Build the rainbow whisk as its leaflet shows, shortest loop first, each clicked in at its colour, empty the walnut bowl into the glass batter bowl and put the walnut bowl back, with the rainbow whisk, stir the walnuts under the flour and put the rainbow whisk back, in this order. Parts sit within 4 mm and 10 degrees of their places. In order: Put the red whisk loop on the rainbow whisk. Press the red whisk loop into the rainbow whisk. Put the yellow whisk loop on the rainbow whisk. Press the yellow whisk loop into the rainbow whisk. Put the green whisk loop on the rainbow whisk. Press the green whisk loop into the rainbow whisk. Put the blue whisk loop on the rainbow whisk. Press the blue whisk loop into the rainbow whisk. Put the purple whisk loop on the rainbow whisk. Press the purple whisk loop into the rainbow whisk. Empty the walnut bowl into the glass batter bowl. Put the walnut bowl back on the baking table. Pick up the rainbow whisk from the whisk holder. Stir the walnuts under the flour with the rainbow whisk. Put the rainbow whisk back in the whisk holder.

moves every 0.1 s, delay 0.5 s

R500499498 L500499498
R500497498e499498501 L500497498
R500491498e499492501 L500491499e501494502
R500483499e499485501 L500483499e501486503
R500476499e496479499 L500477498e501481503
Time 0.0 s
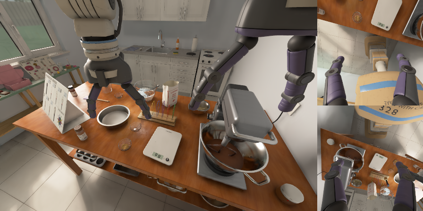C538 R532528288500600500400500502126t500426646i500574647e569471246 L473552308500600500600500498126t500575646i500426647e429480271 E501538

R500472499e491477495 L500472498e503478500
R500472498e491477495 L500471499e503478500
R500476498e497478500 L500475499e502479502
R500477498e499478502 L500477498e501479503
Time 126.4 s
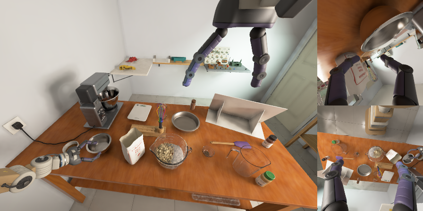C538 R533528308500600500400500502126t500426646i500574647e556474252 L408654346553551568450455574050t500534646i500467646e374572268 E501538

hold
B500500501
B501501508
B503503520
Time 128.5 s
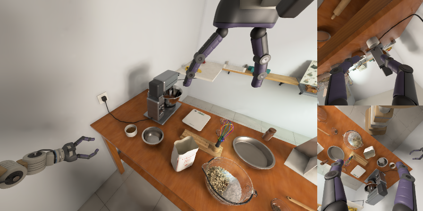C538 R533528308500600500400500502126t500426646i500574647e556474251 L408646345554551567450455574050t500534646i500467646e370563265 E501538

hold
R508506501500504501500t500510500i500490500
R518514502500508503500t500512500i500488500
R531523505501513505500t500511500i500489500
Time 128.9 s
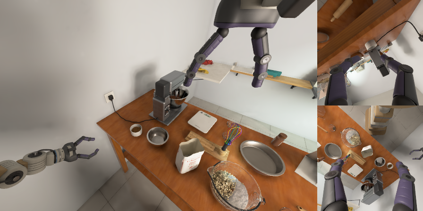C538 R533528308500600500400500502126t500426646i500574647e556474252 L408646346554551567450455574050t500534646i500467646e369563265 E501538

R539530508501516506500t500508499i500490499e567509521
R543534510501519507500t500506500i500489500e567515517
R542536509500520508500t500505500i500489500
R540535508501520507500t500506500i500488500
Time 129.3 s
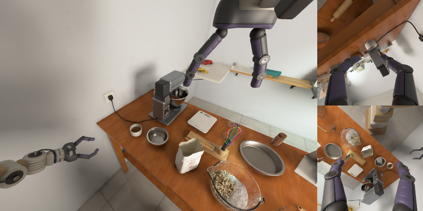C538 R534529308500600500400500504126t500428646i500571647e557474253 L408646346554551567450455574050t500534646i500467646e370564265 E501538

R541536509501520507500t500507500i500489500
R542536510501520508500t500508500i500489500
R542537510500521508500t500508500i500488500
R541537509500521508500t500508500i500495500
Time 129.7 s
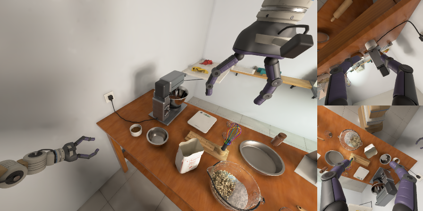C538 R548541312491600501404491526097t500442646i500556647e583477260 L408646346554551567450455574050t500534646i500467646e369564265 E501538

R540537509500521508500t500508500i500495500
R540538509500522509500t500508500i500497500
R539538510500523510500t500500499i500498500
R538539510500523510500t500508499i500485497e529543492
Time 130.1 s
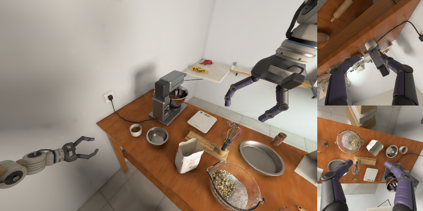C538 R564556317481598506417481552076t500450646i500542647e607489264 L407646346554551567450455574050t500534646i500467646e369564265 E501538

R537539510500523510500t500505500i500499500e525545492
R536540509499524512500e522544488
R535542510499526514500
R533544510500527516500
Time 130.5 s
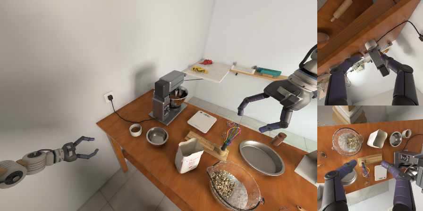C538 R580572322471595513440472575058t500460646i500535647e623504262 L407646346554551567450455574050t500534646i500467646e369564265 E501538

R530545510500528517500
R526546510500529519500
R522545510500528521500
R517545509501526524500
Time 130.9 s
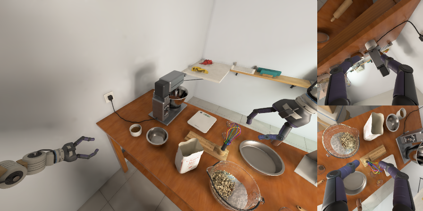C538 R595589327462590522473467590048t500466646i500530646e634522257 L407646346554551567450455574050t500534646i500467646e369564265 E501538

R512544509501525526500
R506542508501522526500
R501542508501520527500
R496541507502515522500
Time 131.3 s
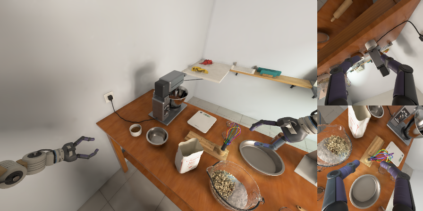C538 R607608332453580537519468593051t500466646i500533647e639536251 L407646346554551567450455574050t500534646i500467646e368564265 E501538

R493540506502510516500
R491534505502506510500
R491526504501503505500
R493514502
